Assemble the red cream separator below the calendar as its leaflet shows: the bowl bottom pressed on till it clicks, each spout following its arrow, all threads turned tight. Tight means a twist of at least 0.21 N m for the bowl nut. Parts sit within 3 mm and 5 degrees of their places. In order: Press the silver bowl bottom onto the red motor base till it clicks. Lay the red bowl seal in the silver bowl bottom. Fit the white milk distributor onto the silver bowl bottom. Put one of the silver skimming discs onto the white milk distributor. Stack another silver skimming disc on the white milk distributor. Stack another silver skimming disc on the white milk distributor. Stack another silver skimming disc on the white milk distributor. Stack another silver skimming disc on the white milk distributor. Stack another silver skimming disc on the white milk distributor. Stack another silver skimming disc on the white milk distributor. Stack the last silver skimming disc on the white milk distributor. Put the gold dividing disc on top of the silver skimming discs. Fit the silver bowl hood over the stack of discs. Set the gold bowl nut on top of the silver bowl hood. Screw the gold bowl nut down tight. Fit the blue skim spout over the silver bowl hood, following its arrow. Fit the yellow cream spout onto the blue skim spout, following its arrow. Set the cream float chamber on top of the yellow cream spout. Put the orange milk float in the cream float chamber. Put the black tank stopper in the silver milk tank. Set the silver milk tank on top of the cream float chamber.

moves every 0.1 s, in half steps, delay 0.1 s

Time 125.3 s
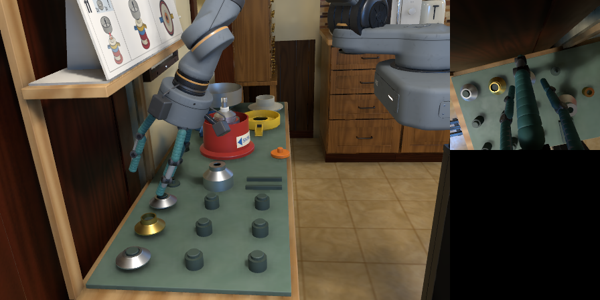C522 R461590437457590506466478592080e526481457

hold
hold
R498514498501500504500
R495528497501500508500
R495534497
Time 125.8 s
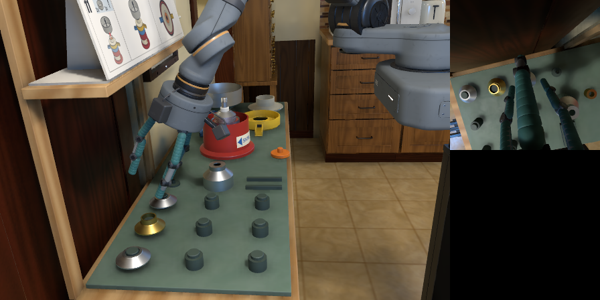C522 R460593437456590505466478591080e525483457

R496532501
R496528501
R498520500
hold
R500502500
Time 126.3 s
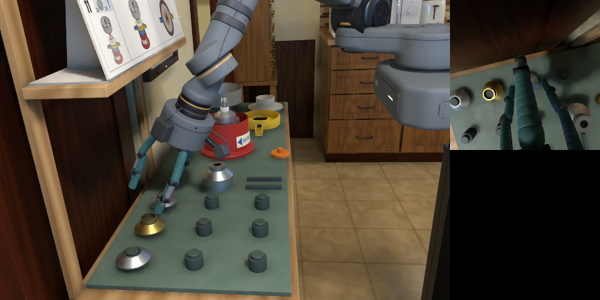C522 R459600437454588506467476591080e525491456

hold
hold
R500500500500500500476
hold
hold
hold
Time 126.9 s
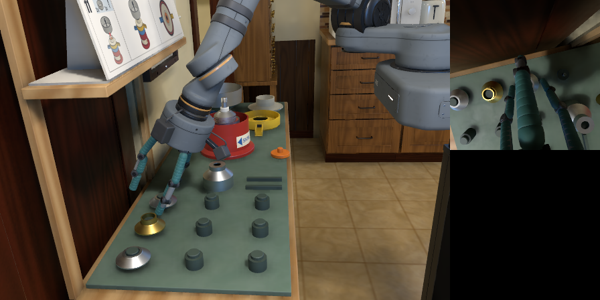C522 R459601437454588506467476591076e525491456

hold
hold
hold
hold
R500492500
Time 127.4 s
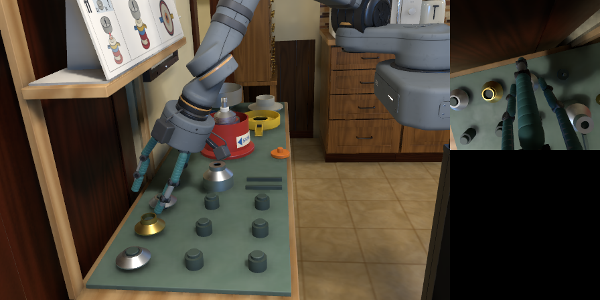C522 R459601437454588506467477591068e525491457

R500478500
R509462506
R529452515
R545444534
R551440558
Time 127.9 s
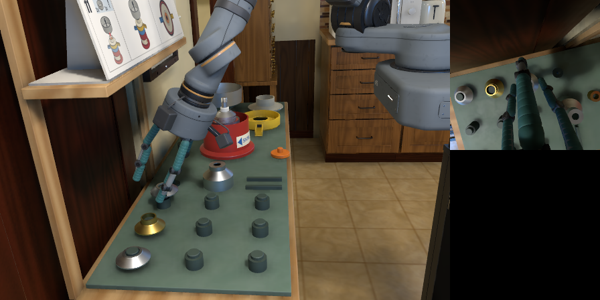C522 R462593438453588506467477591068e528484459

R551442578
R547446589
R543452592
R542454596
R540458596
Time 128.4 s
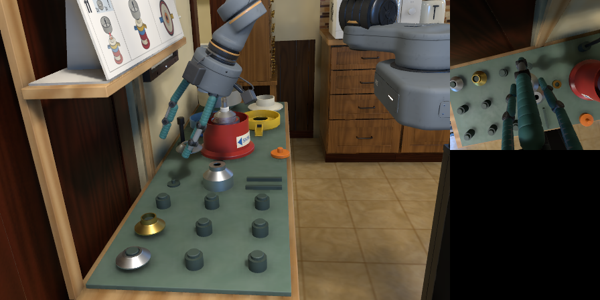C522 R474578458453588505467477591068e542469476

R539460601
R537462601
R535462601
R533464602
R534466604502502500500
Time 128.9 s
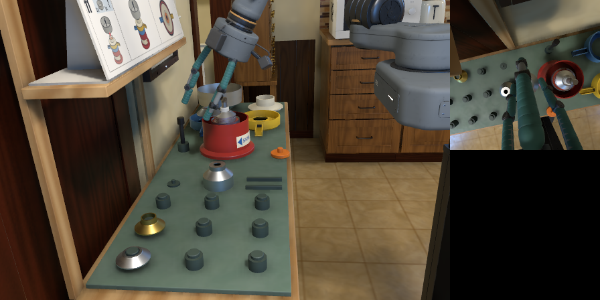C522 R485567484453588505467477591068e557458494

R530470598
R524476587
R516490564
R509508535
R503516514
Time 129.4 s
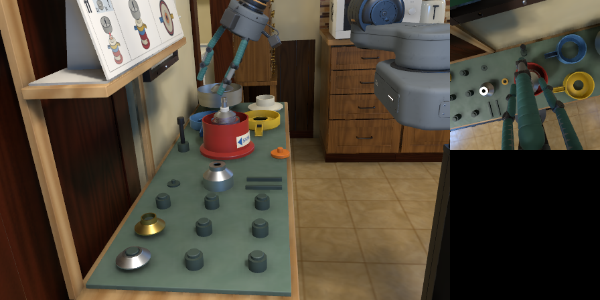C522 R492560507453588506467477592068e568453505

R501516504
R500512500
hold
hold
hold
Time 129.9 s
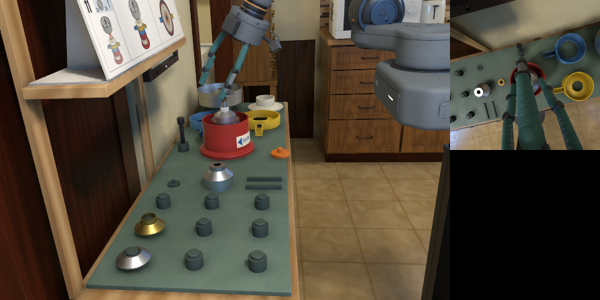C522 R492563509454588506467477591068e566454506

R500508500
R500516500498500500500
R500520502
R500522502
R502528500500500500500
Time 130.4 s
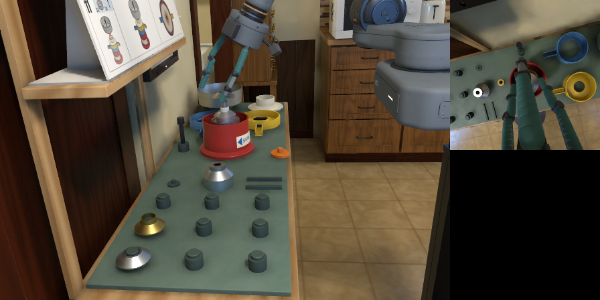C522 R492566509454589505467477592068e564455506

R502536498
R500536498
R500530500
R502520500
R502516500
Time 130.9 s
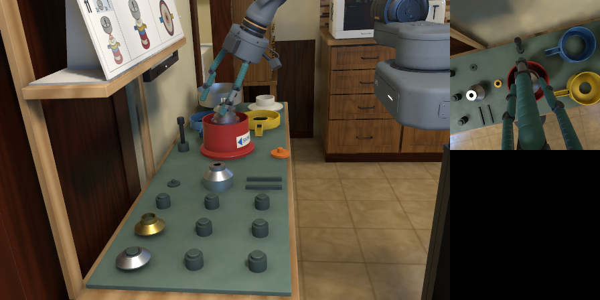C522 R492575509454589506467477592068e563463508

R500512500
R500508500
hold
hold
R498500500500500500500
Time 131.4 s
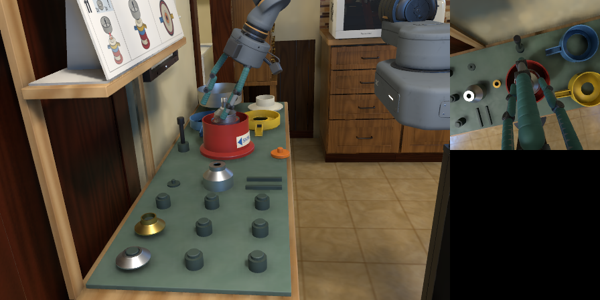C522 R492577509453588506467477592068e564466508

hold
hold
hold
R500502500500500500512
hold
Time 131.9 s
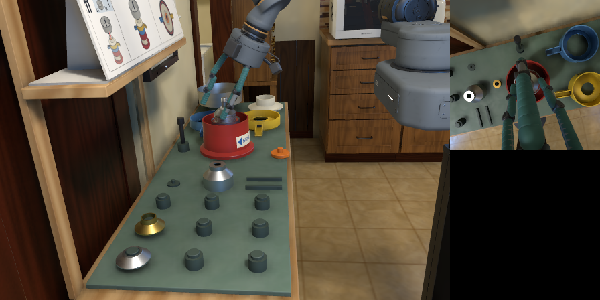C522 R492577509453588506467477592068e564466508

R500500500
hold
hold
R500490500
R500476500
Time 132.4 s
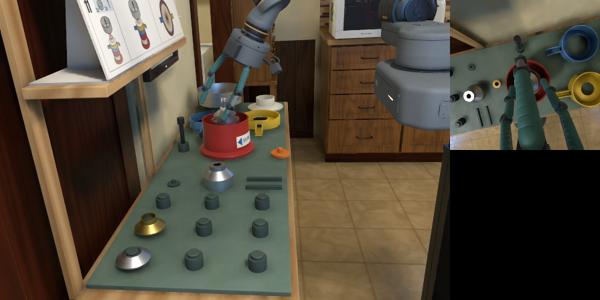C522 R492577509453588506467477592080e564466508

R499458496
R496444491
R491446465
R486460437
R482474414
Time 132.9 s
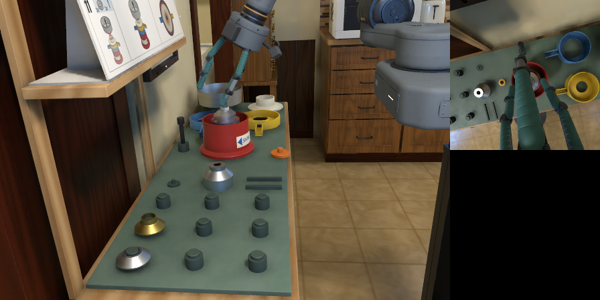C522 R492566506453588505467477592080e565456506

R479488396
R476502391
R473510389
R473514389
R474518391
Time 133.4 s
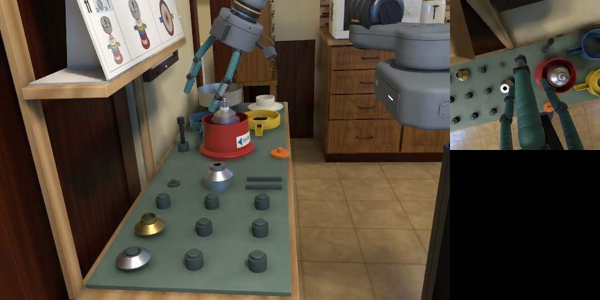C522 R486563480454588506467477592080e559457493

R474520393
R474522393
R472524393
R472526393
R470526396
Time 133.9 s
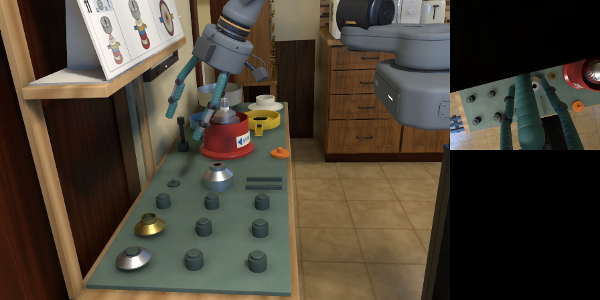C522 R479569450454588506467476592080e547464473

R470528396
R468530396
R468530396
R466530396
R465532397
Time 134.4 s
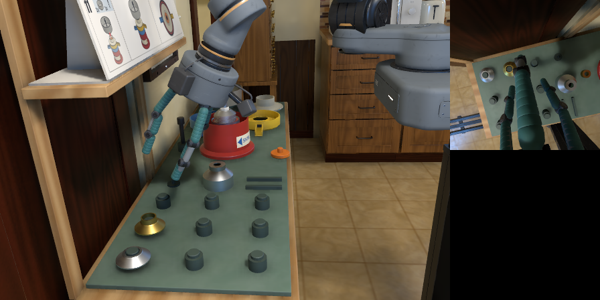C522 R471577422454589507468476592080e536474452

R461534399
R457534402
R454530415
R455528431
R462524460
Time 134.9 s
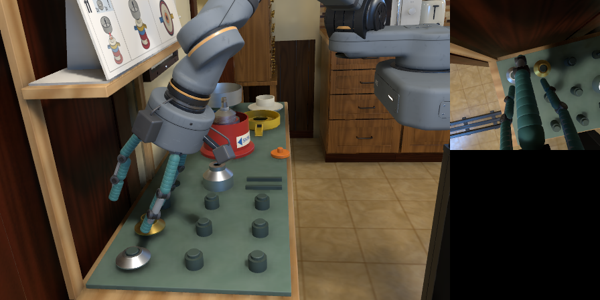C522 R461586396454589507467476592080e527489430

R472520483
R482514499
R492512501
R496508501
hold
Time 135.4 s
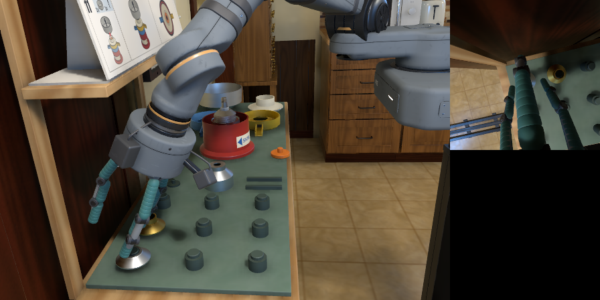C522 R455591390454588506468476592080e523497424

hold
hold
R500514498499500496500
R499528496499500492500
R495536497
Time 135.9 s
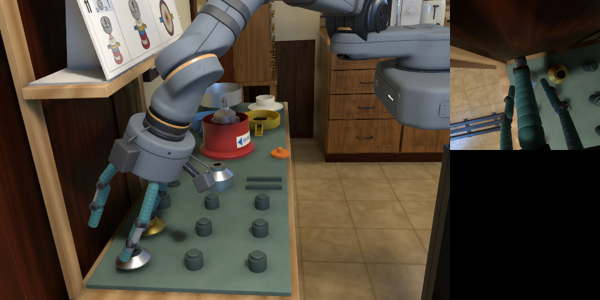C522 R455594390455589506467477592080e522498424

R496534499
R498524500
R500516500
R498508500
hold
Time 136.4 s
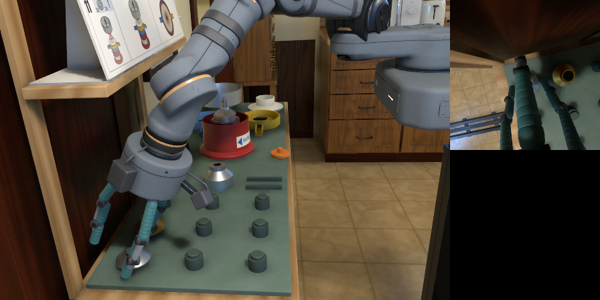C522 R454601389456590505467478592080e520503422

hold
hold
R502500500500500500476
hold
hold
hold
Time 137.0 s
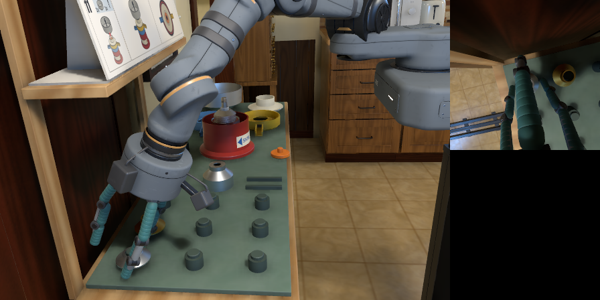C522 R454601389456590505466478592076e520503423

hold
hold
hold
hold
R500498500
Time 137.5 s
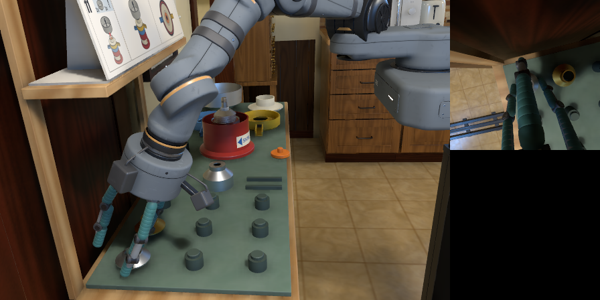C522 R454601389456590505467478592068e520503423

R500486500
R502474502
R517466513
R532466531
R543464557
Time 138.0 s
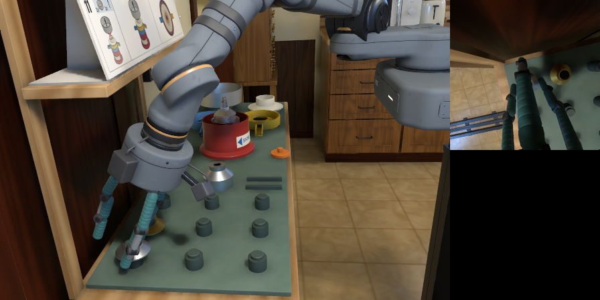C522 R455596390456590505467478592068e522499424

R546462581
R542462594
R539466599
R537468599
R533468600
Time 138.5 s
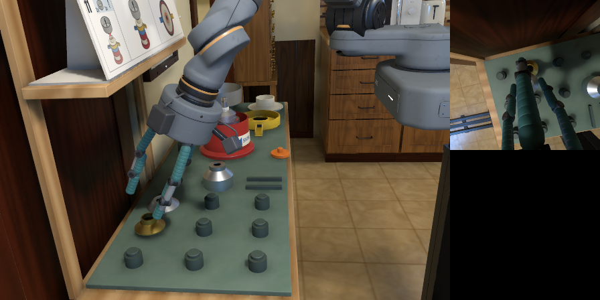C522 R466586411455589505466478592068e530483442

R531468602
R531470602
R529472602
R529472602
R527472603502500498500
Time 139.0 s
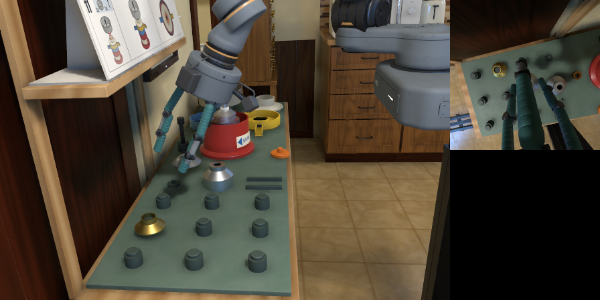C522 R475577438456589505466478592068e539470463

R527472603
R525472603
R525472603
R526474605
R526474605
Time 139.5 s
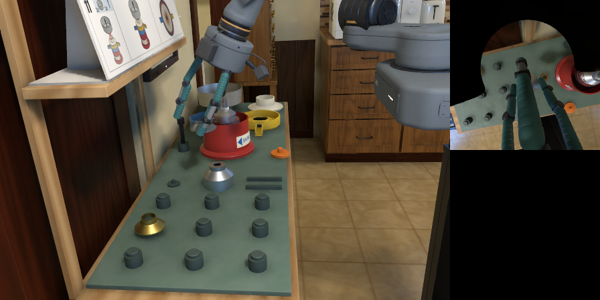C522 R482570465456590505466478591068e550461483

R523474603
R523474603
R523476603
R523476602
R521480590
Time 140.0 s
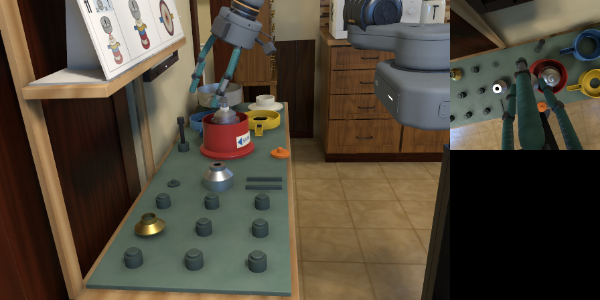C522 R488563493457590505466479592068e562455499

R516488574502500500500
R508504545
R504516520
R499520504
R500514500
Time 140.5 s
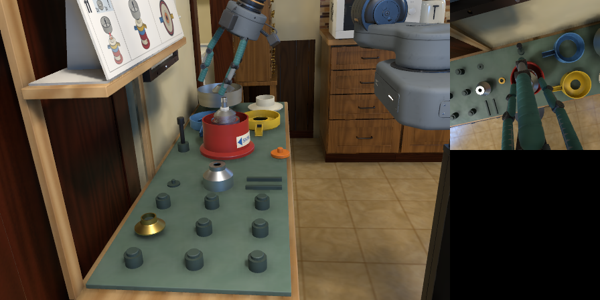C522 R492562509457590505466479592068e567454506

R500506500
hold
hold
hold
R502508498
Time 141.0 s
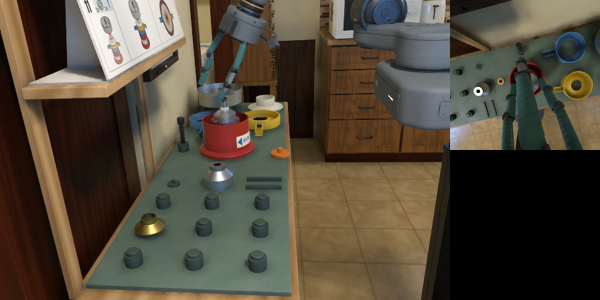C522 R492564510457590505466478592068e565455506

R502514498498500502500
R500516500
R500516502500500500500
R500526500
R500536500
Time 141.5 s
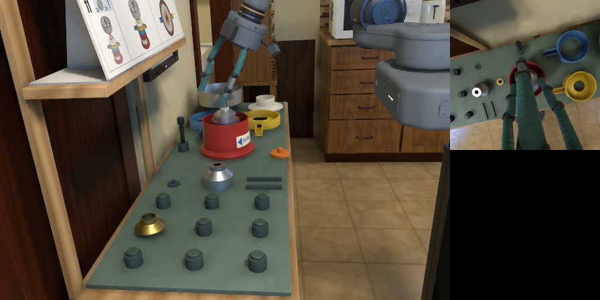C522 R492567510456590505466479592068e563455506

R500534500
R504528499
R504520497
R499518496
R500512498
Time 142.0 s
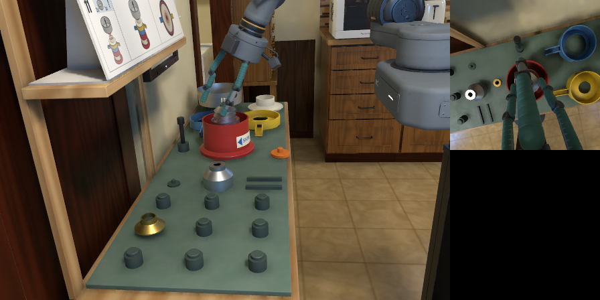C522 R492575509456590505466478592068e561462508

R500508502
hold
hold
R500504500500500500512
hold
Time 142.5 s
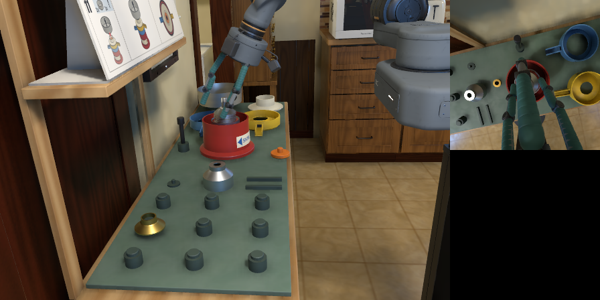C522 R492576509456590505466478592068e561464508

hold
hold
R500498500
R500486502
R500470502
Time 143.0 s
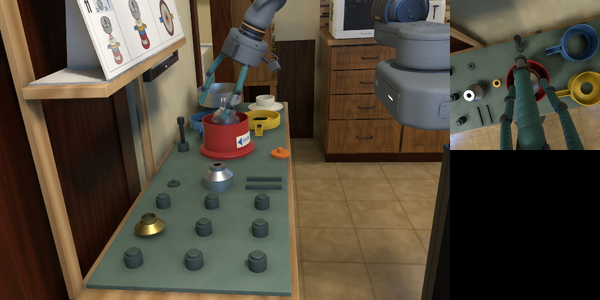C522 R492576509456590505466478592080e562464508

R498454498
R497446493
R493450475e511464473
R489458453
R483470428
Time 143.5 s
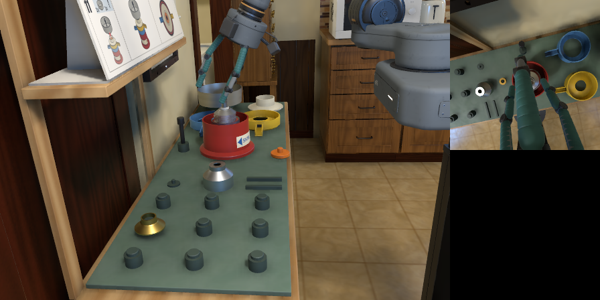C522 R492564506456590505466479592080e564455505

R477484409
R473500399
R472512395
R473518397
R473520399
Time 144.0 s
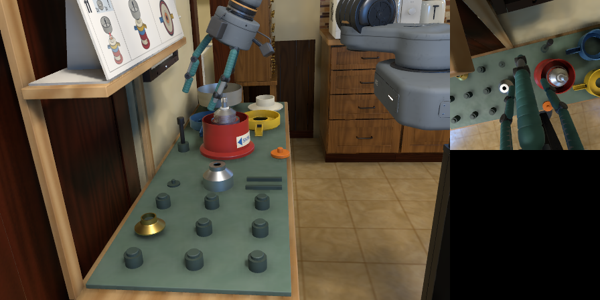C522 R485563481456590506466478591080e558454493

R473524399498500502500
R473526399
R472528402
R470530404500500502500
R468532404
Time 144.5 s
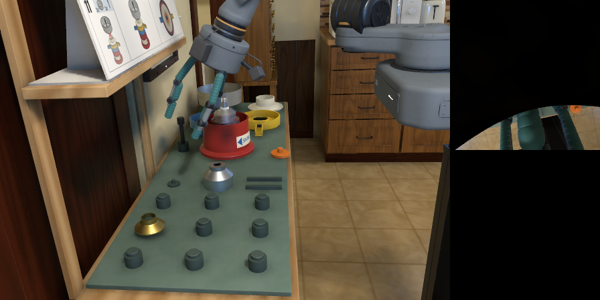C522 R478570454455589506467478592080e545460475

R468532404
R466532405
R464534407501498504500
R461536410
R455536413
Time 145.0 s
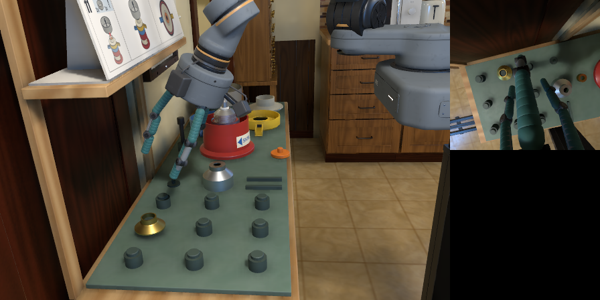C522 R469579428454589507467476591080e534471455

R454532427
R456528447
R464522472
R476518490
R488516500
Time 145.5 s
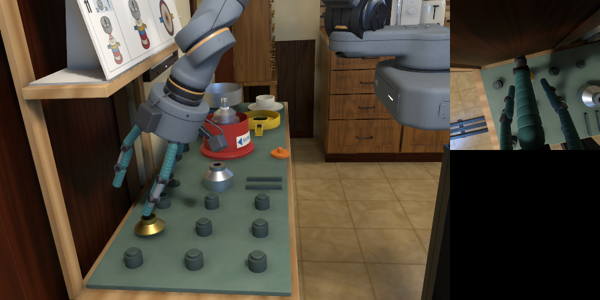C522 R459587413454589507467476591080e525482440

R494512501
R498508502
hold
hold
hold
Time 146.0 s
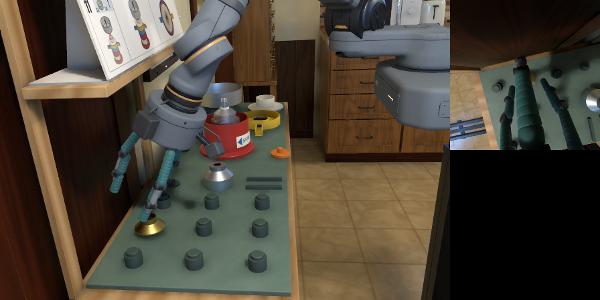C522 R458590414454588506467476591080e524485439

R498516498499500496500
R495534497499500494500
R495544497
R496542499498500498500
R498532502
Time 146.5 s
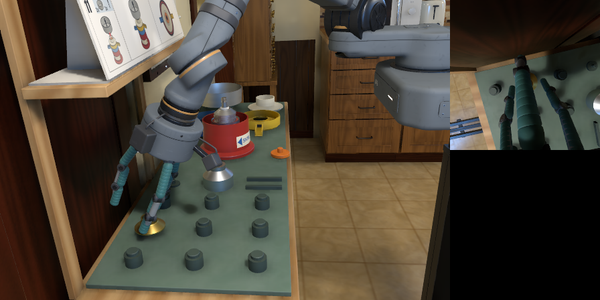C522 R457597413456590506466478591080e521489438

R498520502
R500510500500500500500
hold
hold
R500500500
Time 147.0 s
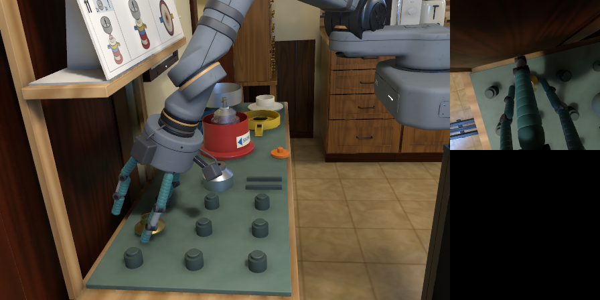C522 R457601413456590505466478592080e520492438

R500500500500500500476
hold
hold
hold
hold
hold
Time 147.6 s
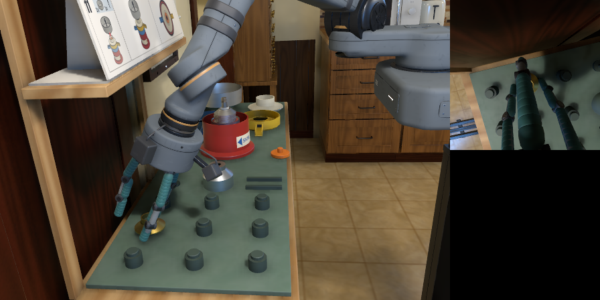C522 R457601413456590505466478592068e520492438

R500498500
R500486500
R502472502
R519464513
R536464528
